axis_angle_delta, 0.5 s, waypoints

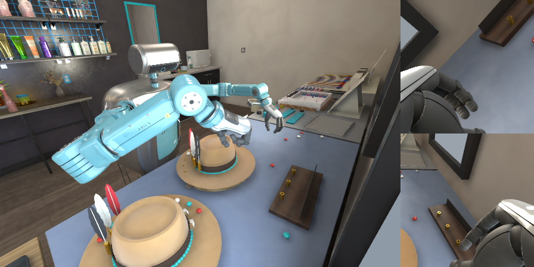R 562 -260 1062, -14 40 -91, 94 34 0, 9, tips 16 30 124, 16 64 125, 7 44 74. L 656 250 892, 0 -1 -100, -91 41 0, 25, tips 15 -27 125, 24 -67 125, 7 -67 125. Base. Camera 666 -708 1320, -38 82 -44, 92 39 -6

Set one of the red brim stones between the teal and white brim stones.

right position: 0.0 0.0 0.0; gripper: 0.9; thumb: 0.0 0.1 0.0; index: 0.0 0.0 0.0; middle: 0.0 0.0 0.0
left position: 7.9 6.9 -4.6; rotation: 0.01 -0.01 1.00 23.8; gripper: 2.5; thumb: 0.0 0.0 0.0; index: 0.0 0.0 0.0; middle: -0.1 0.0 0.0
base: 0.0 0.0 0.0
